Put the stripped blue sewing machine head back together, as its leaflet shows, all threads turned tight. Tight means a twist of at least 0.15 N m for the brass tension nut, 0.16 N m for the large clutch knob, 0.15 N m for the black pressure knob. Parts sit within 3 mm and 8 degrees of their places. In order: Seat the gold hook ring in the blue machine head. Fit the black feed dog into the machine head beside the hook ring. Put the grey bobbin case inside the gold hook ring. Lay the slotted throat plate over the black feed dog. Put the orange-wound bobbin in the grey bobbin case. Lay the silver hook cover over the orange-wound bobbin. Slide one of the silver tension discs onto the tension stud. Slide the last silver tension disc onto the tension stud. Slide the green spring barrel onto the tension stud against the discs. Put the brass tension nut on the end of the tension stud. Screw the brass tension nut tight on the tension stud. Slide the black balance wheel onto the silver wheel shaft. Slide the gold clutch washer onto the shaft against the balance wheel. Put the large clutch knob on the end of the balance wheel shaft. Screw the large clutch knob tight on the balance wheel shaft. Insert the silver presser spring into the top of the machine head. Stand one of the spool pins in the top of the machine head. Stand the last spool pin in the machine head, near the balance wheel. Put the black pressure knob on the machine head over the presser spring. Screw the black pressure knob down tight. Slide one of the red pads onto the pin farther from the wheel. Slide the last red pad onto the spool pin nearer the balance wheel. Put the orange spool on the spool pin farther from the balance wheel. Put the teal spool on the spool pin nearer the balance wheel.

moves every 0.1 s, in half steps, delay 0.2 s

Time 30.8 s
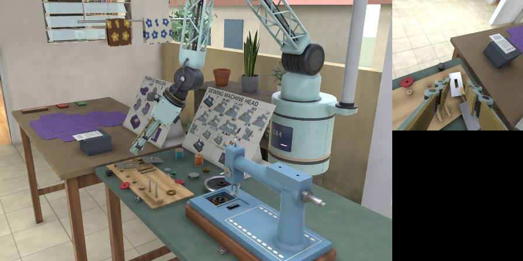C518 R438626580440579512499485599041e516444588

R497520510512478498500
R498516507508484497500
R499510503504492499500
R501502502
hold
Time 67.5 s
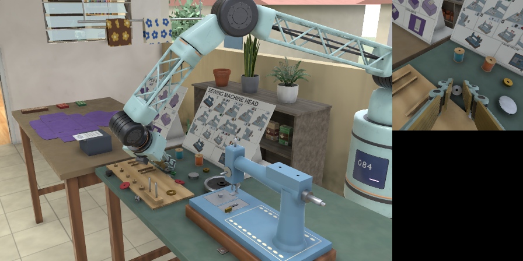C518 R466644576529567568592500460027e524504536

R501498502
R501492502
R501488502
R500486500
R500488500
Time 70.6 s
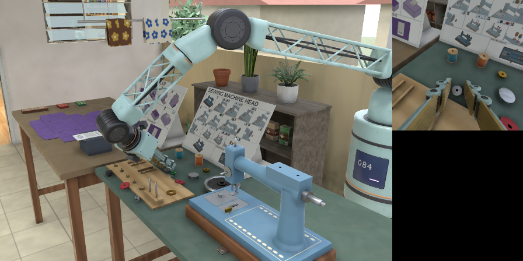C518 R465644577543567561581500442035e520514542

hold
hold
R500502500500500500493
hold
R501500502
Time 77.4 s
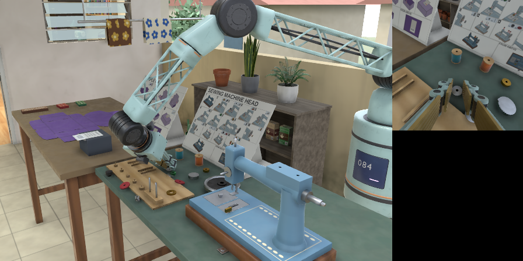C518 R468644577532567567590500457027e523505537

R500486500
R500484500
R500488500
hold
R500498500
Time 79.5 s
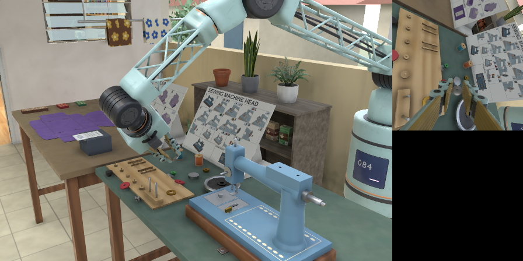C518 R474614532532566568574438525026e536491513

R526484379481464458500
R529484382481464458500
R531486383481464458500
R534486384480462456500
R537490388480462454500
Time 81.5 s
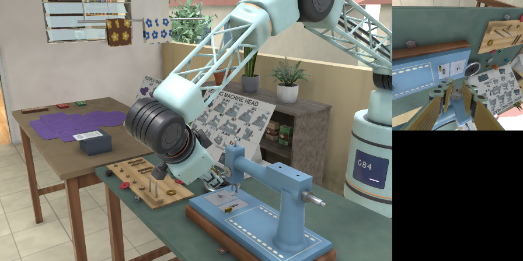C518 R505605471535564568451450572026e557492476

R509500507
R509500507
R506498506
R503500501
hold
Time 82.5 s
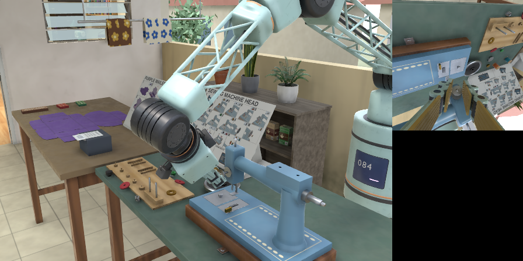C518 R508605473535564568451450572026e558489477

R517500511
R513498508
R506498504
hold
hold
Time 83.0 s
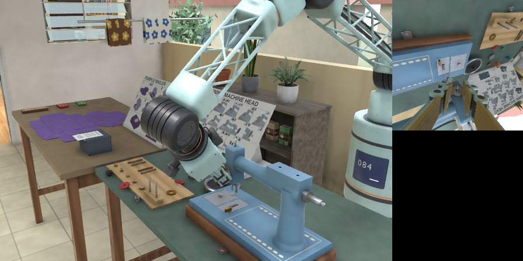C518 R512605476534564568451450572026e559485478

hold
R500500500500500500510
hold
hold
hold
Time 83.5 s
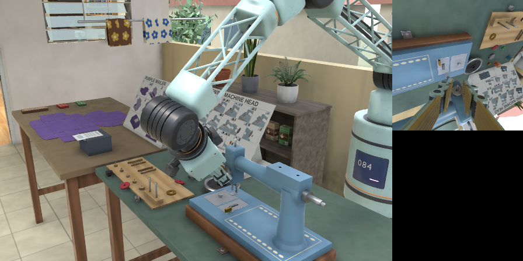C518 R512605476535564568451450572030e559485478

R494500496
R485500488
R470502481
R457502473
R446502472505506507500
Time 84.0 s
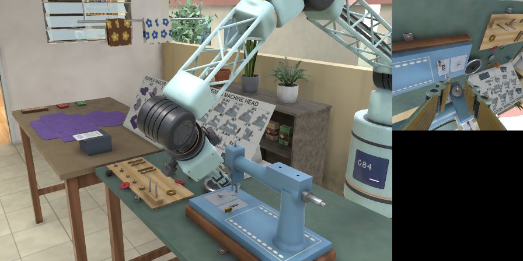C518 R510605475535564568451450572036e559486478

R441504476509520520500
R444506498513534531500
R450508526518544538500
R457510553519548542500
R464512567519548542500
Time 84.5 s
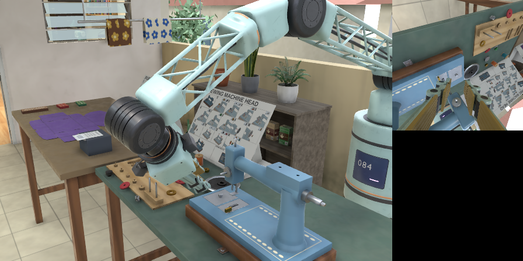C518 R496606469537566566474439575036e552500477

R469512581518548540500
R473512588518548540500
R475514593520548540500
R478514596520548540500
R480516600519548538500
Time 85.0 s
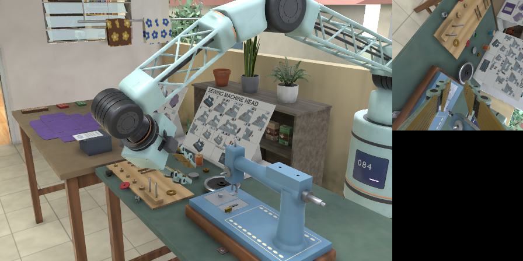C518 R487609489541569560532427561036e544499490

R483518603519548538500
R483518603521550537500
R484520605521550535500
R484524605521550535500
R485526605523550535500
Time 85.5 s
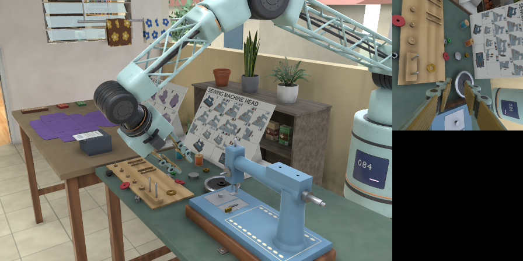C518 R482614516544572555575438521036e538491508

R487526602524550532500
R483530599524550532500
R484534594524552532500
R485538590524552532500
R484542582523550530500
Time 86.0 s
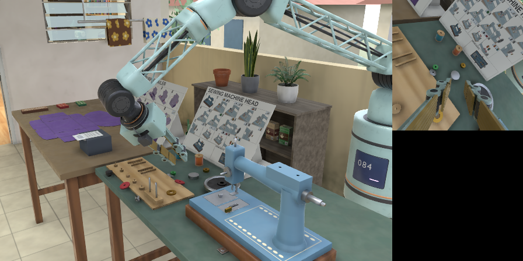C518 R478621544547574548588464470036e532490527

R483544567524548528500
R483546548521544524500
R485542529517536519500
R488534515513524514500
R491526503510516511500
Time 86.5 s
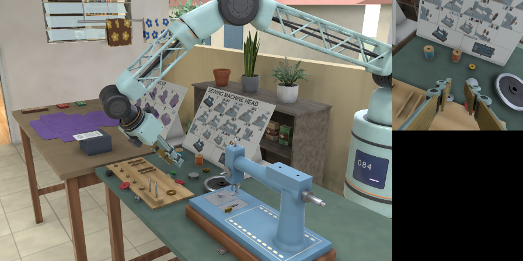C518 R474633562550576542569494428036e525497542

R496516499506508506500
hold
hold
hold
hold
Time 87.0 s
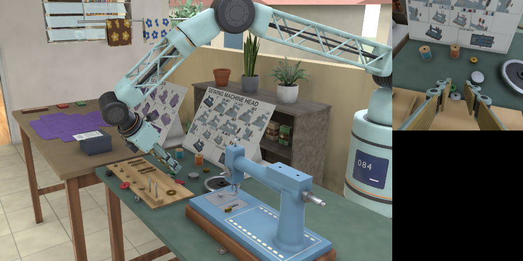C518 R472638562550576541561503421036e523502544

R495510498
R492520494501500497500
R489526493
R492520494
R496512499
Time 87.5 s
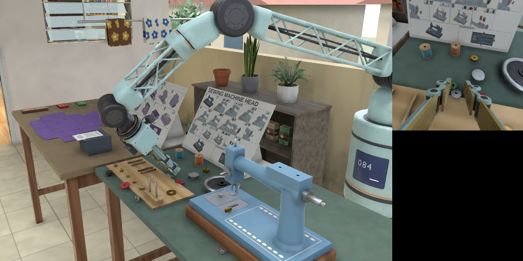C518 R471640562550576541561502421036e522505543

hold
R500500500500500500500
hold
hold
R501500502500500500486
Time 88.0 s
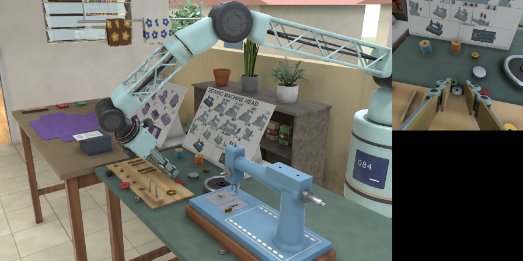C518 R470642561551576542561502421036e521509542

R500500500
hold
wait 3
R500498500500500500495
R500494500
R500488500
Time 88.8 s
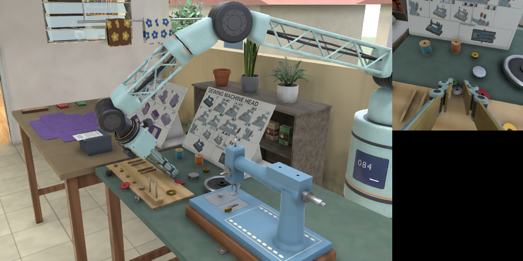C518 R470642561551576542561502421026e521509542

R500484500
R500484500
hold
hold
hold
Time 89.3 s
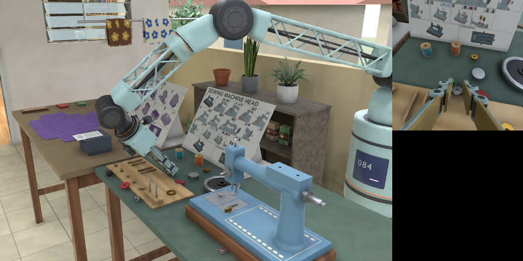C518 R470640561550576542561503421026e522507542

hold
R500486500
R499470498500496500500
R502452489496482495500
R504442475494464487500
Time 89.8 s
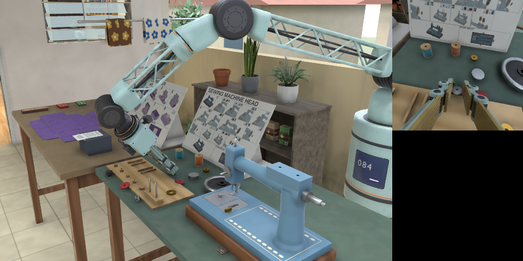C518 R470638561551575542561502421026e522506543

R506436449493450481500
R510440427492442477500
R513450411495440472500
R515458404496440472500
R516464395498442469500
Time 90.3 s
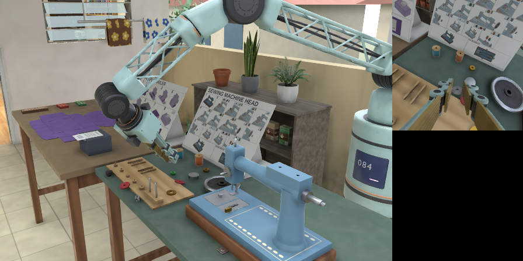C518 R471624552543574552584489446026e529494532

R521466389497444467500
R521472389498446465500
R523476388500446464500
R525480388504448463500
R526482387506448462500
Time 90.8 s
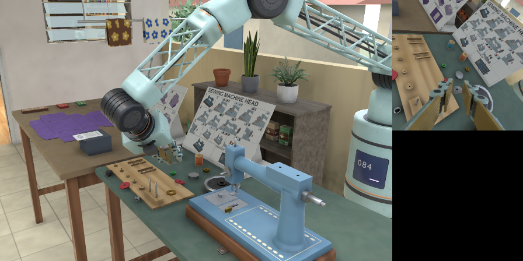C518 R476614524530566569593462496026e539491506

R528484391507450459500
R531484394509452459500
R532486396510454456500
R535490399512454456500
R537492407514456455500
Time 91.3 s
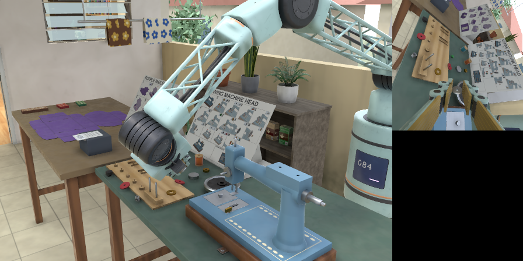C518 R482609498516556582569435531026e551496481

R540490414516458454500
R545494427518460454500
R550494442518462456500
R549496464518468460500
R547498484515474465500
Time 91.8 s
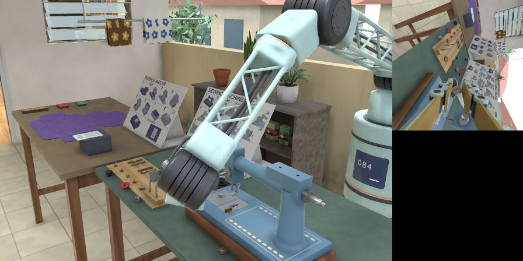C518 R493606471499541591515410540026e564504461

R539498503512484473500
R534498512507492483500
R526500514
R520500514499502498500
R511500509
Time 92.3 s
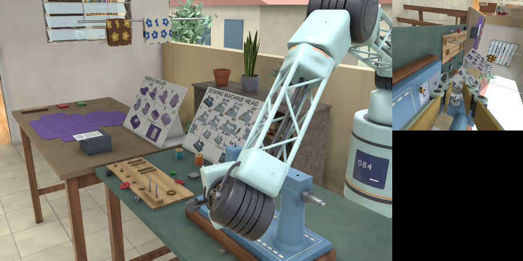C518 R505606468488530595481406527026e574501454

hold
hold
hold
R501500502498500501500
R506500504497500503500
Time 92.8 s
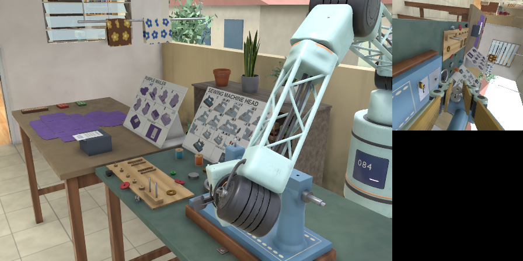C518 R508606470489531595480406528026e574499454

R509498507
R511498507
hold
hold
R500500500
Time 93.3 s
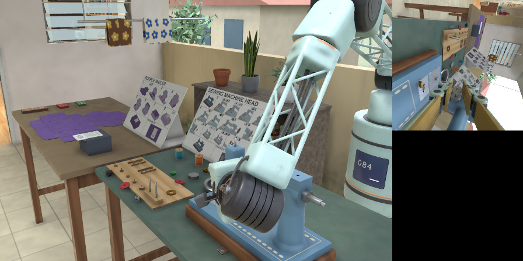C518 R509605471488532594482406529026e575496455

hold
hold
R503500503
R508500506
R513500508
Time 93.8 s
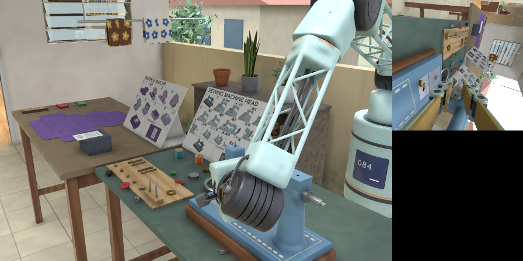C518 R510605471488532594482406529026e575496455

R516500509
R513500508
R508500506
R505500502
hold
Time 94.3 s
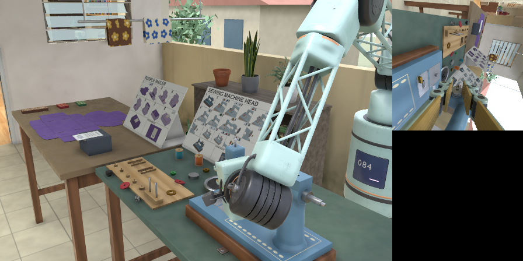C518 R513606473488531594482406529026e576493455

hold
R501500502500500500510
R501500502500500500509
hold
hold
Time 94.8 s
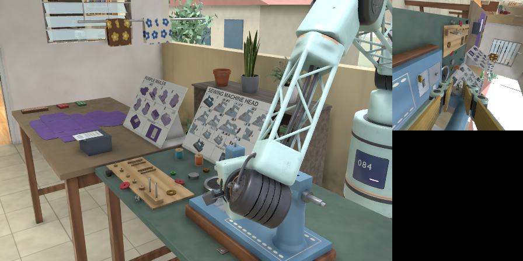C518 R513606474488532594482406529032e576493455

R497500499
R489500491
R477500483
R461500473
R450500471501502504500
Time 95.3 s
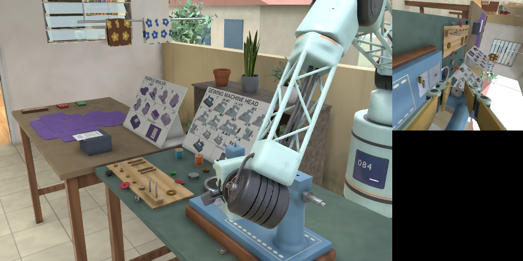C518 R513606473488532594482406530035e576493455

R437504482494512519500
R430504501489524536500
R431506539487532547500
R439512568486536551500
R449512596487538553500
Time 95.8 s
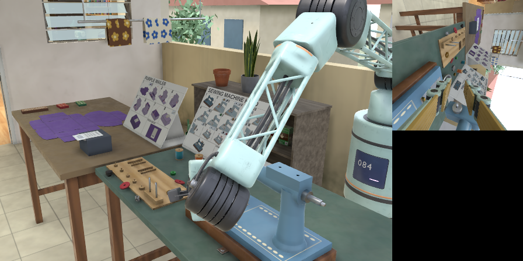C518 R497606468496536593502407536035e569504457

R455514609488540551500
R460516617491542548500
R465514618492542545500
R470518621494540544500
R472518622495540542500
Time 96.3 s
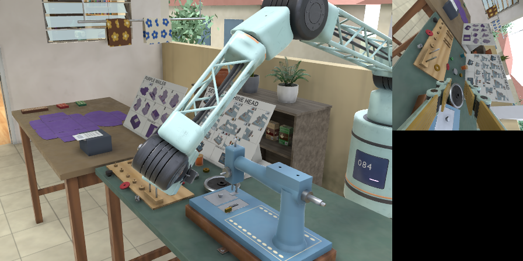C518 R484610495511546588556424533035e553502475

R474522621497542541500
R476524620497542539500
R478528620499542539500
R480530619502544537500
R482536618504546537500
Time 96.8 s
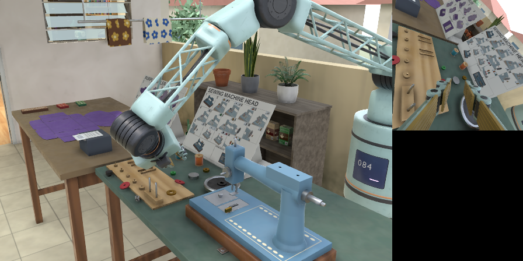C518 R477616527525555580588452505035e540496499

R484542618504548537500
R486550606506548536500
R488554593509546533500
R490556569510540528500
R495552546508532523500
